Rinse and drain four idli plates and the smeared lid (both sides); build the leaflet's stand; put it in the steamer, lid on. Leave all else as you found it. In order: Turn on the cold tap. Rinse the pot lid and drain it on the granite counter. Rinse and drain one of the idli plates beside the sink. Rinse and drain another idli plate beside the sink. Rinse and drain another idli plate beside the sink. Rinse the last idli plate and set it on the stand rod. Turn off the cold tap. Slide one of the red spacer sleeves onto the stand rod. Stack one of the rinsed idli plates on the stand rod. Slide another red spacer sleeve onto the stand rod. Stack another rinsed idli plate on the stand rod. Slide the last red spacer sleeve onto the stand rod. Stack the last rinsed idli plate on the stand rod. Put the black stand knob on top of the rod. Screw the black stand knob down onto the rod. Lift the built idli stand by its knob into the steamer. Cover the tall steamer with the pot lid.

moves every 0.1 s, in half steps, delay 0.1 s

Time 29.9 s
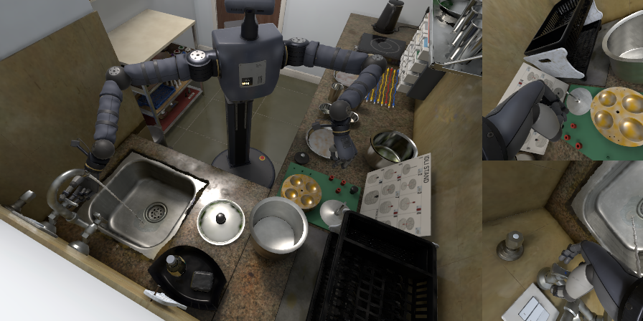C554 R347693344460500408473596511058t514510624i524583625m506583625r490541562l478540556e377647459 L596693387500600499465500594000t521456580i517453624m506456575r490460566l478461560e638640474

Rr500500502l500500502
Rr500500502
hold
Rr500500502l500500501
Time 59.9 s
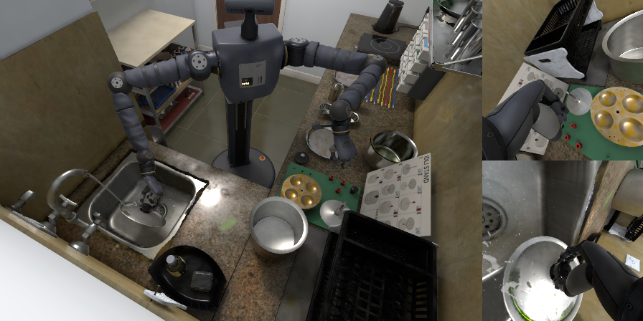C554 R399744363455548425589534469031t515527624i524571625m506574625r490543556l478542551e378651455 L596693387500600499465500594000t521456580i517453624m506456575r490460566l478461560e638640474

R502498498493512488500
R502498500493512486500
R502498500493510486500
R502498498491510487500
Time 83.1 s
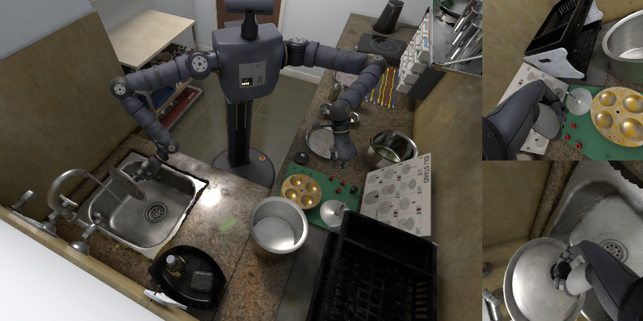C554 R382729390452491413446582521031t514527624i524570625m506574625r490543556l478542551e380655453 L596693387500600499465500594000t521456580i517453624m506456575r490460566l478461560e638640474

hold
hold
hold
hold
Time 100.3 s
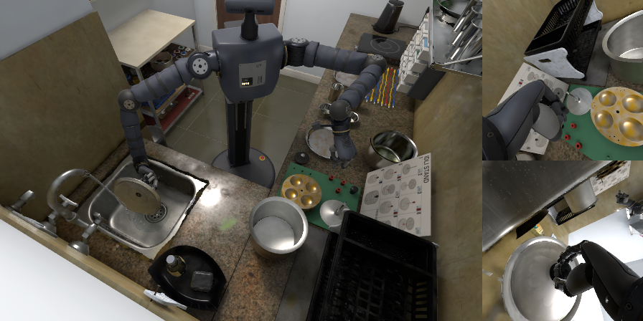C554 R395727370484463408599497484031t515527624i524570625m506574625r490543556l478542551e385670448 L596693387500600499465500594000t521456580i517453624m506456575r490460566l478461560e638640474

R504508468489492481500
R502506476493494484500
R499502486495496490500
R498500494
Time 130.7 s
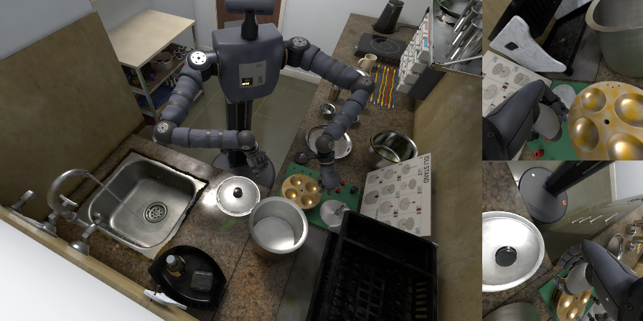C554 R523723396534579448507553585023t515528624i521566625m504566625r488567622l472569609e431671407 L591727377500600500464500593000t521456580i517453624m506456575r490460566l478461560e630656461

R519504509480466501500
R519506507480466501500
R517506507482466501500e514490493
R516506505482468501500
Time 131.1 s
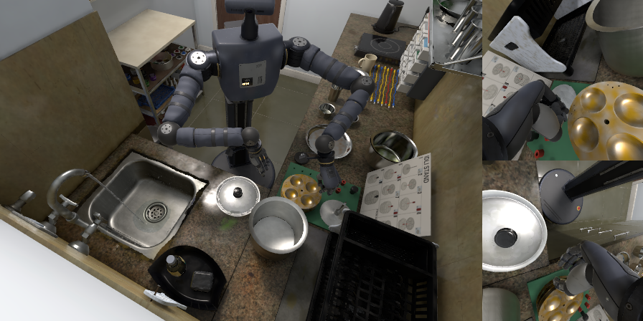C554 R527724397546572448486564575024t515527624i521566625m504566625r488567622l472569609e434670406 L591727377500600500464500593000t521456580i517453624m506456575r490460566l478461560e630656461

R514504503482468501500
R514506503482466501500
R512506501482466501500
R512506501482466501500
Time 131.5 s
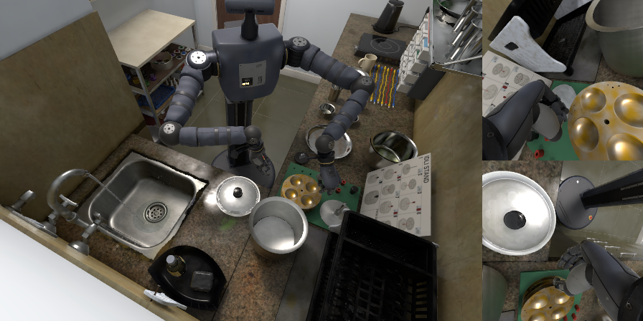C554 R531725398558565451468573560024t515527624i521566625m504566625r488567622l472569609e436670405 L591727377500600500464500593000t521456580i517453624m506456575r490460566l478461560e630656461

R512506499482466501500
R512506499482466501500
R512506499482466501500
R510508499482466503500
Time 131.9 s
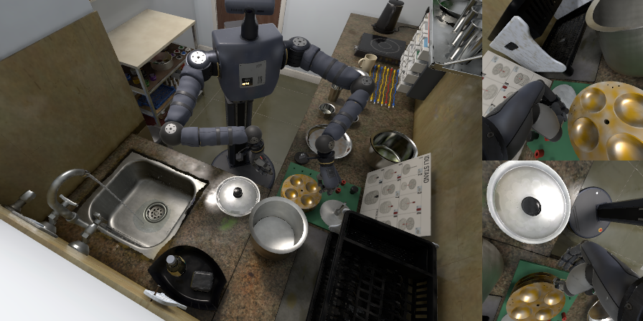C554 R534726398569560459455580540024t515527624i521566625m504566625r488567622l472569609e437669404 L591727377500600500464500593000t521456580i517453624m506456575r490460566l478461560e630656461

R514510497484468503500
R535522485488478501500
R551534478492488501500
R537526485496494500500
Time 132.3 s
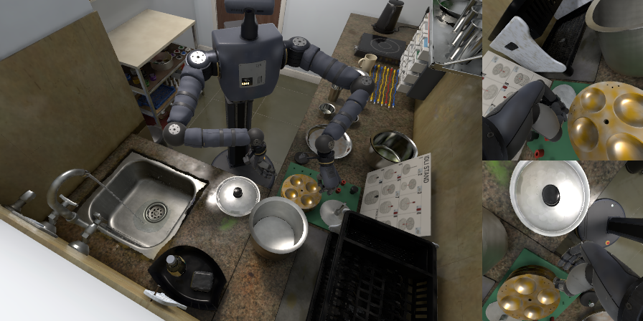C554 R541730396575557466448582524024t515527624i521566625m504566625r488567622l472569609e443670403 L590727377500600500464500593000t521456580i517453624m506456575r490460566l478461560e630656461

R514510495
hold
hold
hold
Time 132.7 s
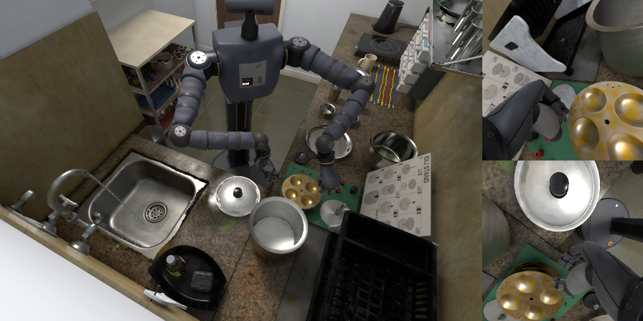C554 R542731395575557467448582523024t515527624i521566625m504566625r488567622l472569609e444671403 L590727377500600500464500593000t521456580i517453624m506456575r490460566l478461560e630656461

hold
hold
hold
L500500500
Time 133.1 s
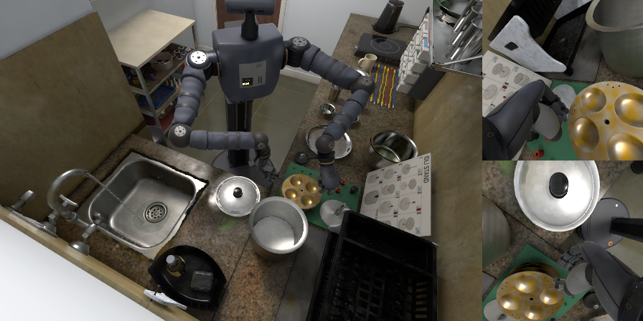C554 R543731395575557467448582523024t515527624i521566625m504566625r488567622l472569609e444671403 L591727377500600500464500593000t521456580i517453624m506456575r490460566l478461560e630656461

hold
hold
hold
hold
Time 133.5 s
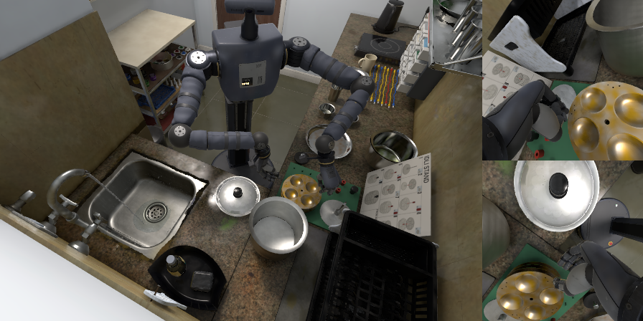C554 R542731395575557467448582523024t515527624i521566625m504566625r488567622l472569609e444671403 L591727376500600500464500593000t521456580i517453624m506456575r490460566l478461560e630656461

R500500500
hold
hold
hold
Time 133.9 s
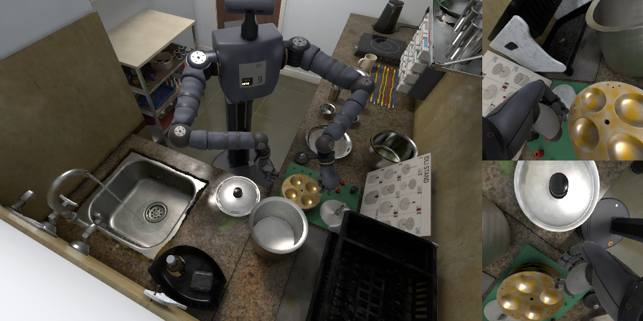C554 R542731395575557467448582523024t515527624i521566625m504566625r488567622l472569609e444671403 L591727376500600500464500593000t521456580i517453624m506456575r490460566l478461560e630656461

hold
hold
hold
R508500495 L500514496
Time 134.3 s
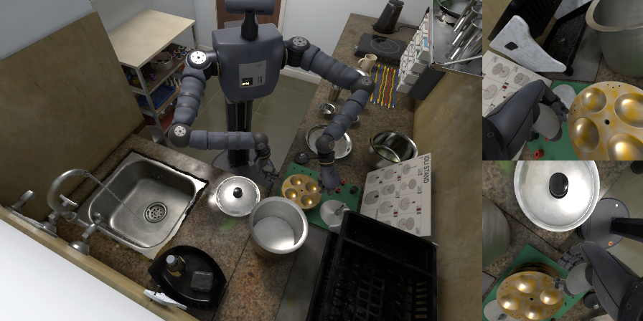C554 R542731395575557467448582523024t515527624i521566625m504566625r488567622l472569609e444671403 L591727376500600500464500593000t521456580i517453624m506456575r490460566l478461560e630656461

R513500491 L499526492
R517500489500502500500 L499528492
R515502489 L502520496
R510500495 L500516500
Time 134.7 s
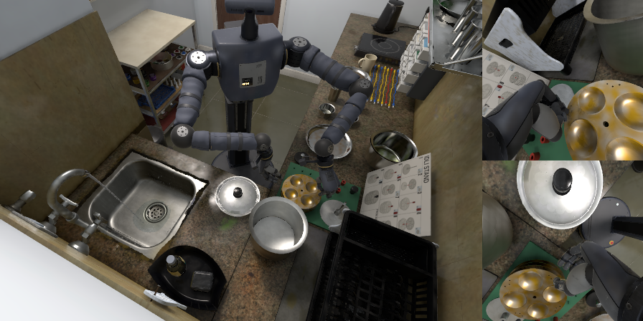C554 R546732393575557466448582523024t515527624i521566625m504566625r488567622l472569609e448671403 L591733375500600500464500593000t521456580i517453624m506456575r490460566l478461560e628659460

L500512502
L498508500
hold
hold
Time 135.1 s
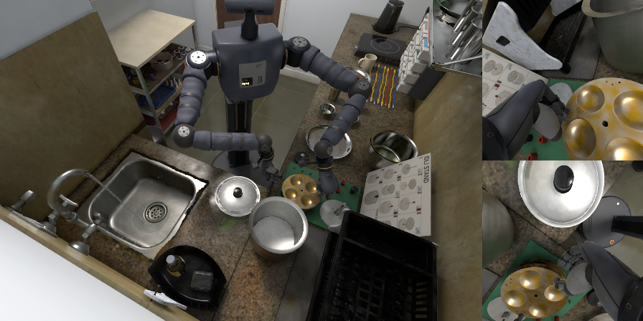C554 R546731393575557466448582523024t515527624i521566625m504566625r488567622l472569609e448671403 L591734375500600500464500593000t521456580i517453624m506456575r490460566l478461560e628660460

hold
L500502502i500498501
hold
hold
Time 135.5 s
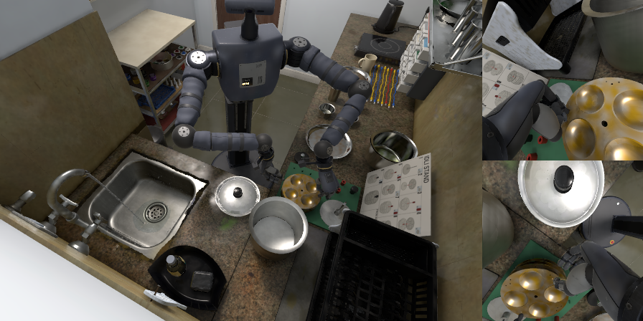C554 R546732393575557466448582523024t515527624i521566625m504566625r488567622l472569609e448671403 L591734375500600500464500593000t521456580i517452624m506456575r490460566l478461560e628660460

hold
hold
Li499499500
hold
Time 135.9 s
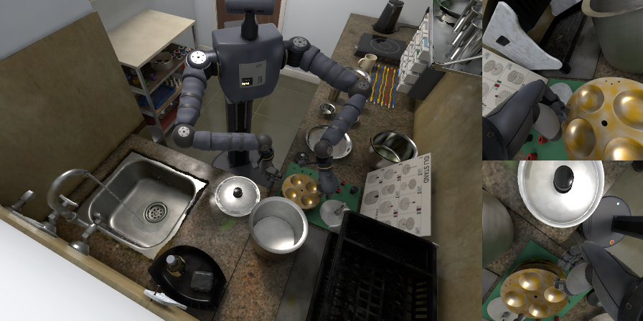C554 R546732393575557466448582523024t515527624i521566625m504566625r488567622l472569609e448671403 L591734375500600500464500593000t521456580i517452625m506456575r490460566l478461560e628660460

Li499500500
Li499497501
Li499498501
Li500499500
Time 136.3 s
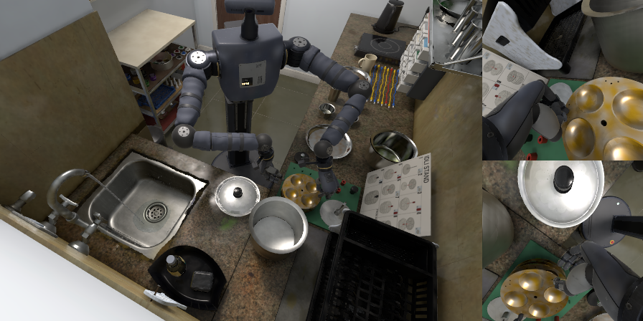C554 R546732393575557466448582523024t515527624i521566625m504566625r488567622l472569609e448671403 L591734375500600500464500593000t521456580i517451625m506456575r490460566l478461560e628660460

hold
Li500501500
hold
L500502500i500502499
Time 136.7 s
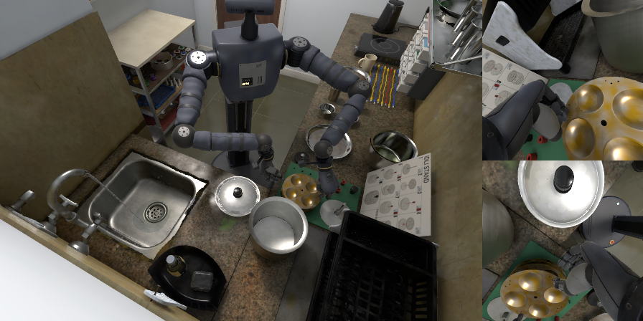C554 R546732393575557466448582523024t515527624i521566625m504566625r488567622l472569609e448671403 L591734375500600500464500593000t521456580i517452625m506456575r490460566l478461560e628660460

L500504500i500501500
L500506500i500501500
hold
Li499500500
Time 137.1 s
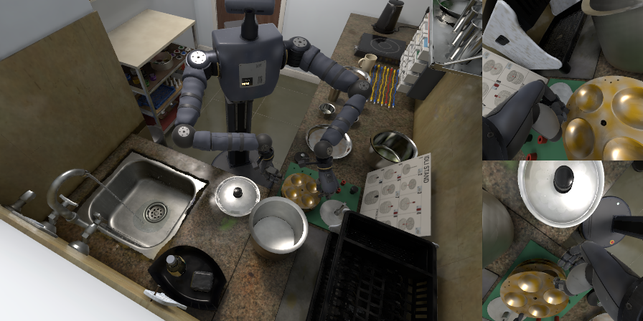C554 R546732393575557466448582523024t515527624i521566625m504566625r488567622l472569609e448671403 L591735375500600500464500593000t521456580i517453624m506456575r490460566l478461560e628660460

Li500499500
hold
hold
hold
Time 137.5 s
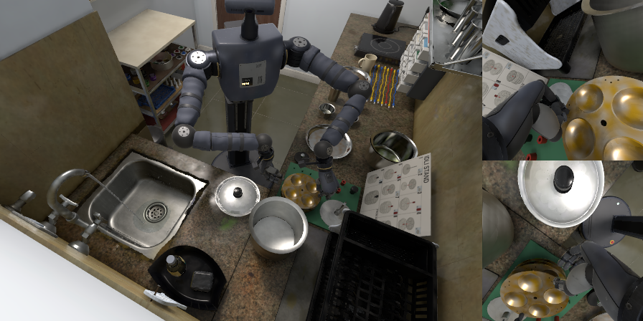C554 R546732393575557466448582523024t515527624i521566625m504566625r488567622l472569609e448671403 L591735375500600500464500593000t521456580i518454624m506456575r490460566l478461560e628660460

hold
Li499497501
hold
hold
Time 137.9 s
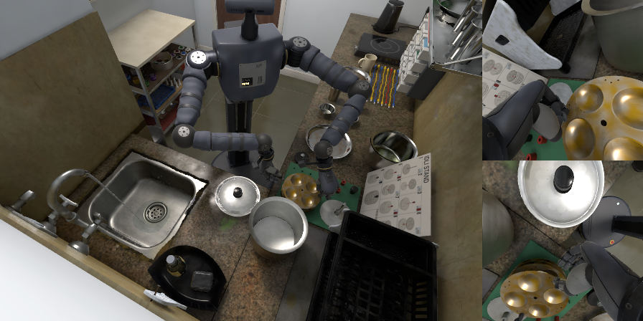C554 R546732393575557466448582523024t515527624i521566625m504566625r488567622l472569609e448671403 L591735375500600500464500593000t521456580i517453624m506456575r490460566l478461560e628660460

Li499497501
Li499497501
hold
hold
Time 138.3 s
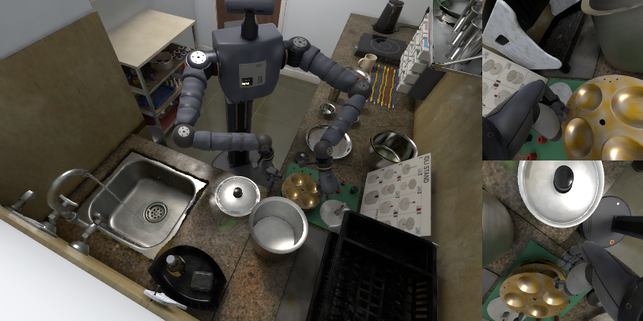C554 R546732393575557466448582523024t515527624i521566625m504566625r488567622l472569609e448671403 L591735375500600500464500593000t521456580i517452625m506456575r490460566l478461560e628660460

hold
hold
hold
R510502495
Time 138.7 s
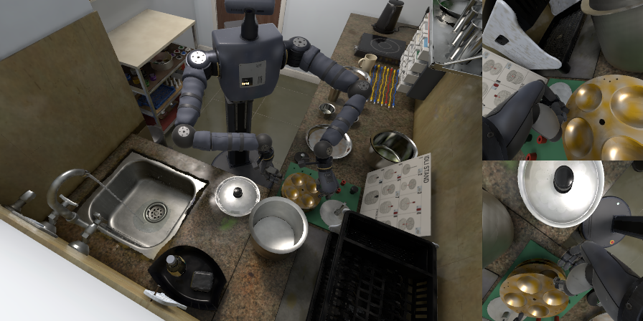C554 R546732393575557466448582523024t515527624i521566625m504566625r488567622l472569609e448671403 L591735375500600500464500593000t521456580i517452625m506456575r490460566l478461560e628660460

R517502491
R521502490
R523500490
R521500490
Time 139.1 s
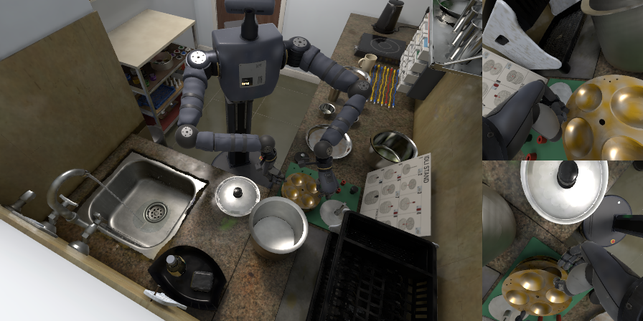C554 R550732391575557466448582524024t515527624i521566625m504566625r488567622l472569609e452671403 L591735375500600500464500593000t521456580i517452625m506456575r490460566l478461560e628660460

R521500490
R521502490
R519502491 Li500499500
R514500495
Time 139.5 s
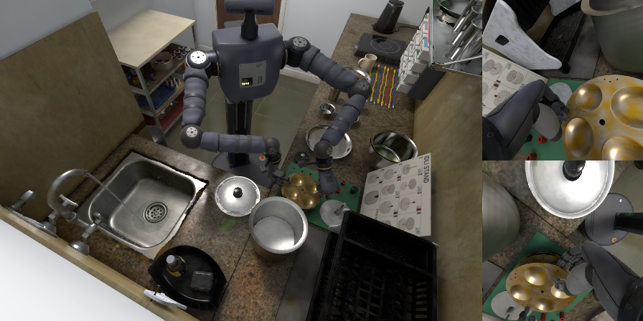C554 R555732389575557466448582523024t515527624i521566625m504566625r488567622l472569609e456672403 L591735375500600500464500593000t521456580i517452625m506456575r490460566l478461560e628660460

R504500498
hold
Li500501500
hold
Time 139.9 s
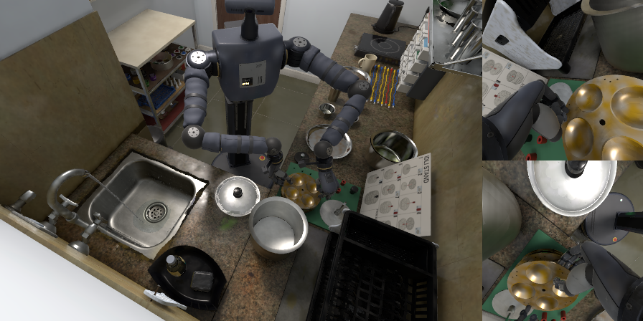C554 R555732388575557466448582523024t515527624i521566625m504566625r488567622l472569609e457672403 L591735375500600500464500593000t521456580i517451625m506456575r490460566l478461560e628660460

Rt500505500i500496500m500496500r500494500l500495500 Li500502499
Li499500500
Rt500505500i500495500m500496500r500494500l500495500 Li499500500
Rt500505500i500495500m500495500r500494500l500495500 Li500501500
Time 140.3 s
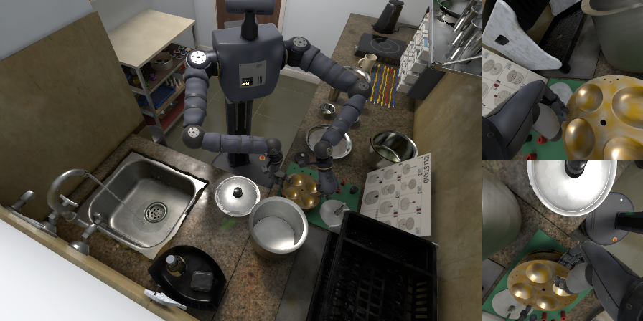C554 R555732389575557466448582523016t515532624i521562625m504562625r488561622l472564609e457672403 L591735375500600500464500593000t521456580i517453624m506456575r490460566l478461560e628660460

Rt500504500i500495500r500494500l500495500 Li500499500
Rt500504500i500495500m500495500r500494500l500495500
Rt500505500i500495500m500495500r500494499l500495500
Rt500505500i500495500m500495500r500495499l500495500
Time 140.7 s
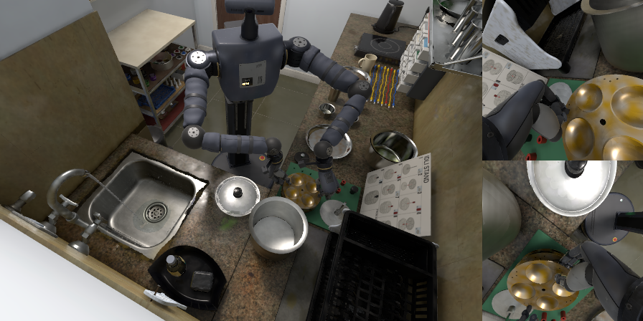C554 R555732388575557466448582523005t515536625i521556625m504557625r487555622l472558609e457672403 L591735375500600500464500593000t521456580i518454624m506456575r490460566l478461560e628660460

Rt500500499i500495500m500495500r500499499l500495500
Rt500503499i500496500m500497500r500498499l501496500 Li499497501
Rt502521492i499491496m500496498r501497499l501496500
Rt505537482i499483491m500493495r501496498 Li500498501
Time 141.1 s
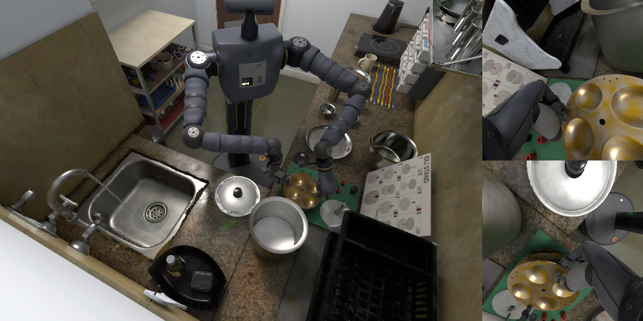C554 R555732388575557466448582523000t515537624i521552626m504552625r487554622l472552609e457672403 L591735375500600500464500593000t521456580i517454624m506456575r490460566l478461560e628660460

Rt507544473i498478487m501490493r501494498l500499500
Rt507541474r501493497 Li500498501
Rt508540475i502477488m501488493l501498500
Rt507539477r501492496
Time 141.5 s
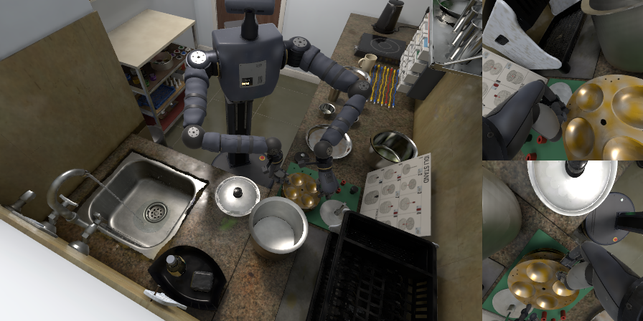C554 R555732389575557466448582523000t515541623i521553625m505553625r488554622l472551609e457672403 L591735375500600500464500593000t521456580i518452624m506456575r490460566l478461560e628660460

L500486500i499499500
Rt506539476m502488494 L500446500e508470503
L502408506e517448511
R500500500 L508394522i500498501
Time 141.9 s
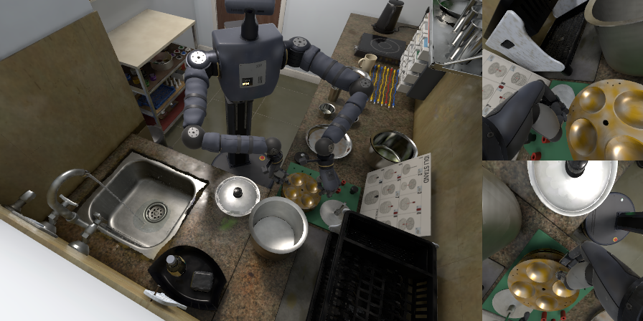C554 R555732389575557466448582523000t515541623i521553625m503553625r487554622l472550610e457672403 L591724376500600500464500593000t521456580i517454624m506456575r490460566l478461560e630654461

R498496500500500498500 L515400539i500498501
R496486502495500484500 L524406552
R492478505488502471500 L526422554
R488472505485500465500 L512456533
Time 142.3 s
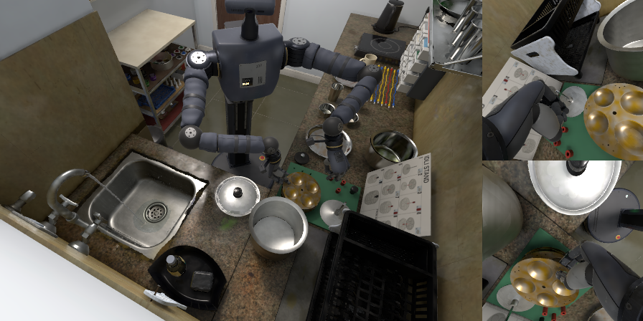C554 R555729389581546463458589519000t516541623i521553625m504552624r488552621l472550609e451673403 L595705385500600500464500593000t521456580i518452625m506456575r490460566l478461560e637646472

R486470505483500465500t504538477r501496499l502500499 L501486510
R484470505483500465500m501490494r500498500l500501500 L498500498
R482468507483500465500
R481462509483500463500
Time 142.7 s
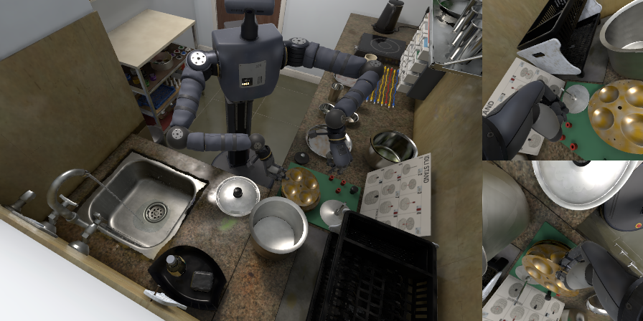C554 R552722390589520459482598508000t516541623i521553625m503551624r488550621l473550609e438678407 L595703386500600500464500593000t521456580i518452625m506456575r490460566l478461560e638645473

R481466511486500467500
R487480509493500480500
hold
hold
